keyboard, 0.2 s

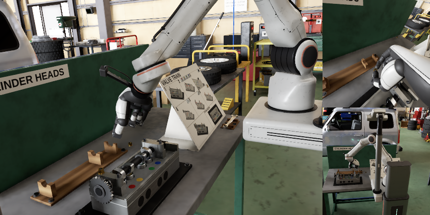R -169 343 836, -40 91 -9, -11 5 99, 0, tips 25 51 155, 26 81 156, 9 63 92, -14 60 82, -30 58 74. Base. Camera 476, -2 29 96, 100 6 0

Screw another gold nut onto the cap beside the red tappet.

> d6 r7 s53 q5 j1 x1
